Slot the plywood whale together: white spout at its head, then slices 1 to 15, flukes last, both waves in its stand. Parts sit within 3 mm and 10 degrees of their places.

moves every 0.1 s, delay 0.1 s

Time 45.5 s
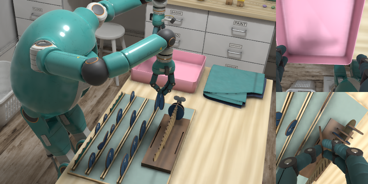C535 R530721571503600503595496532000t500493645i512507647m488508646e467677529 L526723682500600501467501405126t500575645i512426647m488426647e508691749

R520484495501464499500
R520487494501463498500e509496513
R519492494501465498500
R517497495501469499500
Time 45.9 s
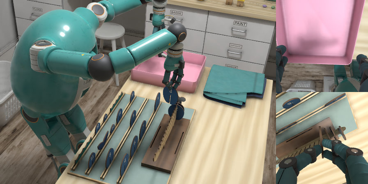C535 R538713569503600505563494577000t500493645i512507647m488508646e472676535 L526723682500600501467501405126t500575645i512426647m488426647e508691749

R512504497500477499500
R506509499500487499500
R503507499
R501502499500499499500
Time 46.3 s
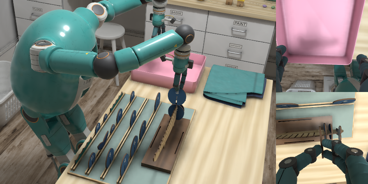C535 R544714567502600507533493594000t500493645i512507647m488508646e475677538 L526723682500600501467501405126t500575645i512426647m488426647e508691749

R500500500
R500500500500500500500
hold
hold
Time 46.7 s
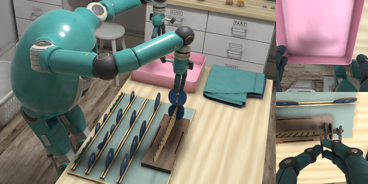C535 R544715567503600507532493594000t500493645i512507647m488508646e475678538 L526723682500600501467501405126t500575645i512426647m488426647e508691749

R499503500500502500500
R498506500500504501500
R499510500
R500513501500501500500
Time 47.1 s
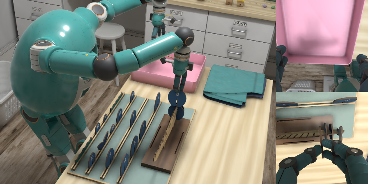C535 R544716567502600507535493593000t500493645i512507647m488508646e475678538 L526723682500600501467501405126t500575645i512426647m488426647e508691749

R500514500
R499515499
R500517500
R500516500
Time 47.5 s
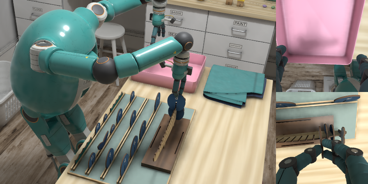C535 R543722567502600507536493593000t500493645i512507647m488508646e475681536 L526723682500600501467501405126t500575645i512426647m488426647e508691749

R500516500e499505497
R500516500e499505497
R499517499e499507497
R499517499
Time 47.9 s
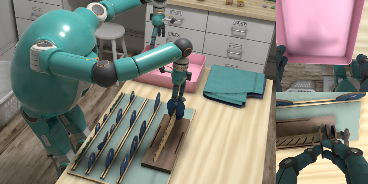C535 R544728567503600507536493593000t500493645i512507647m488508646e475683535 L526723682500600501467501405126t500575645i512426647m488426647e509691749

R499513500
R500510500
hold
R500504500
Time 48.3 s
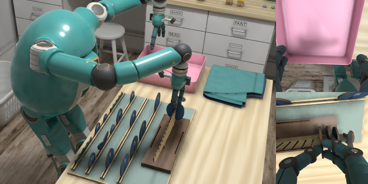C535 R543732567503600507536493593000t500493645i512507647m488508646e474686534 L526723682500600501467501405126t500575645i512426647m488426647e508691749

hold
Rm500482491
Rt500516492i500486494m500487494
R500501500t500506498i500495498m500495498
Rt500499500i500501500m500501500
R500500500t500498500i500502500m500502500
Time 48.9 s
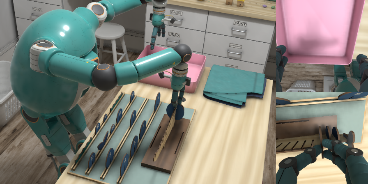C535 R544733567502600507536493593000t500492645i512508647m488509646e474686534 L526723682500600501467501405126t500575645i512426647m488426647e508691749

R500499500t500497500i500503500m500503500
R500496500t500496500i500504500m500504500
R500491500t500495500i500505500m500505500
R499489499m500503500
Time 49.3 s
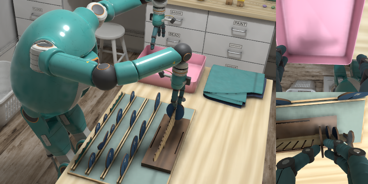C535 R543732567502600507536493593007t500488645i512511647m488512646e474686534 L526723682500600501467501405126t500575645i512426647m488426647e508691749

R498490498
R493494496
R488500493
R491507494
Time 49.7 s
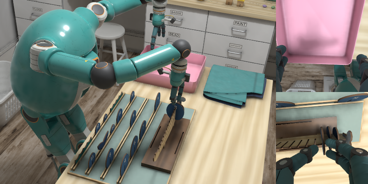C535 R541728566502600507536493593013t500485645i512515647m488514646e473684534 L526723682500600501467501405126t500575645i512426647m488426647e508691749

R497512498
R500515501
R499516500m500501501
R499513500
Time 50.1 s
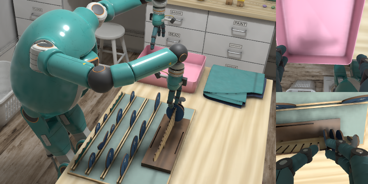C535 R540732565503600507536493593012t500485645i512515647m488513645e471686531 L526723682500600501467501405126t500575645i512426647m488426647e508691749

R499510500m500502502
R500506500m500503502
hold
hold
R497496496500502501500m500505503
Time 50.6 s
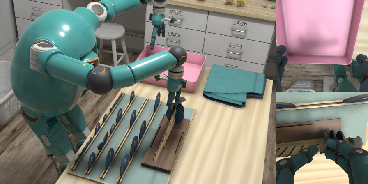C535 R540734565503600507536492593012t500485645i512515647m488512645e471687530 L526723682500600501467501405126t500575645i512426647m488426647e508691749

R494487491500506501500e494490495
R486485479499514501500m500502501e485488486
R477489468499522501500m500499499e475491477
R473496461499526501500m500498499
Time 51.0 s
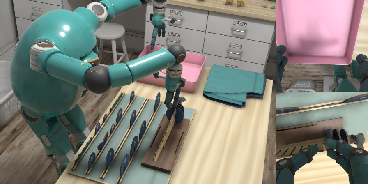C535 R537730561503600506546493589014t500485645i512515647m488516648e468684527 L526723682500600501467501405126t500575645i512426647m488426647e508691749

R473499460499527501500
R473504460499527502500
R473505461499527502500
R473505461500527501500
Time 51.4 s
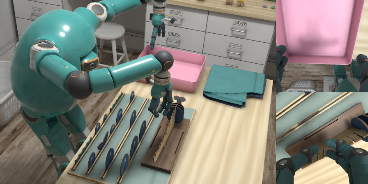C535 R524730543504600504577495563013t500485645i512515647m488515647e453683516 L526723682500600501467501405126t500575645i512426647m488426647e508691749

R473506461500527501500e466497484
R473507461499527502500e467496487
R473508461499527502500e468497489
R473508461500527501500
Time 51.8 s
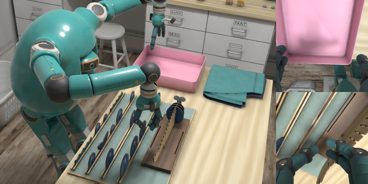C535 R512732526503600502596496526013t500485645i512515647m488515647e438682508 L526723682500600501467501405126t500575645i512426647m488426647e508691749

R473509461500527501500
R474509462500525501500
R476508466500523502500
R483506475500518501500
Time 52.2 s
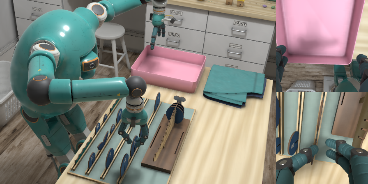C535 R500736508503600502599498486013t500485645i512515647m488515647e424682505 L526723682500600501467501405126t500575645i512426647m488426647e508691749

R489504483500512500500
R494502492
hold
R500500500
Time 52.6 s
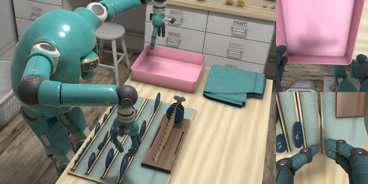C535 R495738500502600502595498467013t500485645i512515647m488515647e419682504 L526723682500600501467501405126t500575645i512426647m488426647e508691749

hold
hold
R500502499500501501500
R499505498499501501500
R499511498
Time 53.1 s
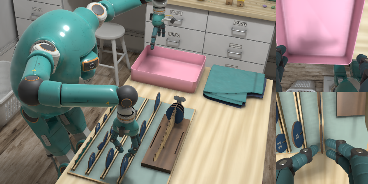C535 R495739500502600502594499467013t500485645i512515647m488515647e419682504 L526723682500600501467501405126t500575645i512426647m488426647e508691749

R499515499t500504500i500494499m500495499
R500512500t500505500m500494499
R500506500t500505500i500494500m500494500
R500503500t500505500i500495500m500495500
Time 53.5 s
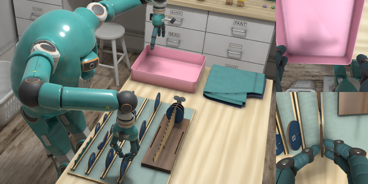C535 R494744500501600501594499467005t500488645i512510646m488511646e419683504 L526723682500600501467501405126t500575645i512426647m488426647e508691749

Rt500505500i500495500m500495500
Rt500504499i500497499m500497499
Rt500512493i500491495m500491495
R500499500t500520488i500485492m500485492
R500489500t500522487i500482491m500483491
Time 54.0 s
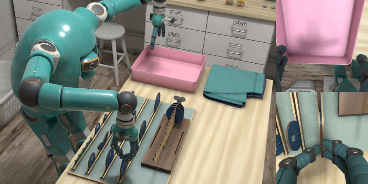C535 R494744500501600501594499467000t500491646i512508647m488508647e419683504 L526723682500600501467501405126t500575645i512426647m488426647e508691749

R501476502500499500500
R506463508500494500500m500483492
R513455516500488499500e514489504
R520460525500482499500e523488506
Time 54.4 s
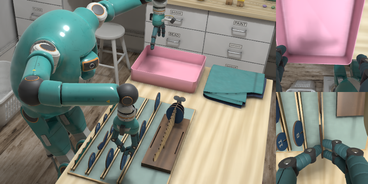C535 R495734501502600501596499471000t500492645i512507646m488507646e420681504 L526723682500600501467501405126t500575645i512426647m488426647e508691749

R525468531500478500500
R527478534500476500500
R528481535500474499500
R528484536500473499500
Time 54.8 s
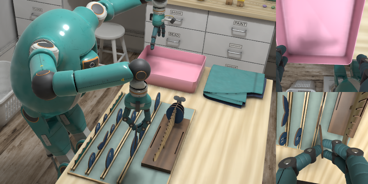C535 R505720514502600501600498501000t500492645i512507646m488507646e432678507 L526723682500600501467501405126t500575645i512426647m488426647e508691749

R528488537500473499500
R529491537501473499500e533496516
R529492537501473499500
R528494537501474498500
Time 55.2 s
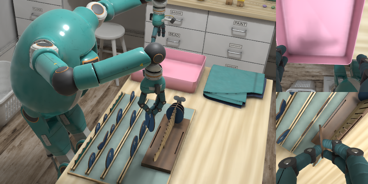C535 R516714528503600502593497537000t500492645i512507646m488507646e447677514 L526723682500600501467501405126t500575645i512426647m488426647e508691749

R528494537501474498500
R528499537501473499500
R529500537501473499500
R528501535501474498500
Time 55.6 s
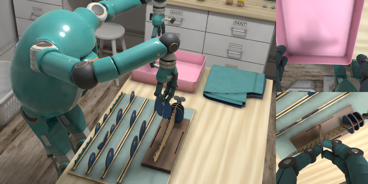C535 R531712547503600504566495575000t500492645i512507646m488507646e461677523 L526723682500600501467501405126t500575645i512426647m488426647e509691749

R525503532501477498500e524499526
R518506524501483499500
R511506515500489499500
R505505506500494500500
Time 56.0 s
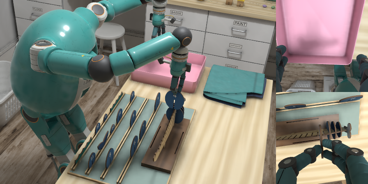C535 R541713560503600506538493592000t500492645i512507646m488507646e472677534 L526723682500600501467501405126t500575645i512426647m488426647e508691749

hold
R500500500
hold
hold
R499502500500501499500
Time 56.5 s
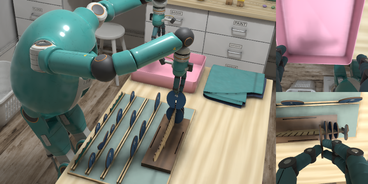C535 R543714562502600506532493594000t500492645i512507646m488507646e474678536 L526723682500600501467501405126t500575645i512426647m488426647e508691749

R498504500
R498509500
R499513500
R500515500
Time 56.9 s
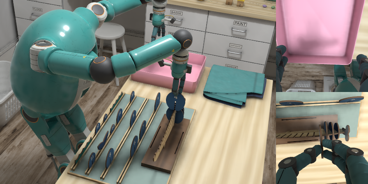C535 R542717562503600506533493594000t500492645i512507646m488507646e473679534 L526723682500600501467501405126t500575645i512426647m488426647e508691749

R500516500
R500519499
R500519499
R500518499
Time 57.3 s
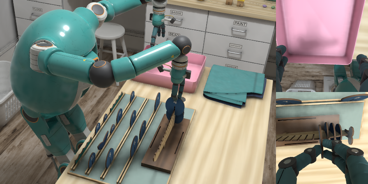C535 R542723562504600506533493594000t500492644i512507646m488507646e472682533 L526723682500600501467501405126t500575645i512426647m488426647e508691749

R500518499t500520489i500482491
R500518500
R499518500
R499516499
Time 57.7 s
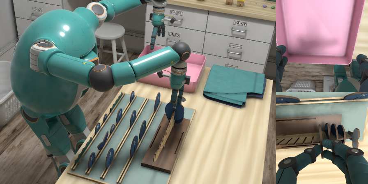C535 R542730562504600506533493594000t500492644i512507646m488507646e472686532 L526723682500600501467501405126t500575645i512426647m488426647e508691749

R500510499
hold
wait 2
Rt500510495i500491496m500491496
Rt500499500i500499500m500499500
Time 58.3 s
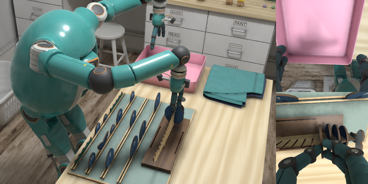C535 R542732562504600506533493594000t500492644i512507646m488508646e472688531 L526723682500600501467501405126t500575645i512426647m488426647e508691749

Rt500499500i500501500m500501500
R500500499t500498500i500503500m500503500e499496500
R500496499t500497500i500504500m500504500
R500490500t500496500i500504500m500504500
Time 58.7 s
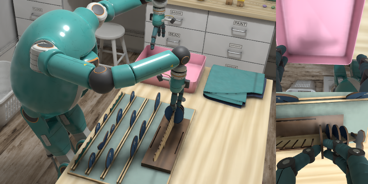C535 R542733562503600506533493594002t500490645i512509647m488509647e472687531 L526723682500600501467501405126t500575645i512426647m488426647e508691749

R499488500t500498500
R497489499t500498500i500502500m500502500
R492494495t500498500i500502500
R488500493m500501500
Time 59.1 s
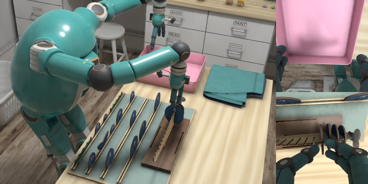C535 R541728562503600506533493594010t500486645i512513647m488513646e472685531 L526723682500600501467501405126t500575645i512426647m488426647e508691749

R491507495
R497512499
R500514500
R500517499m500502501
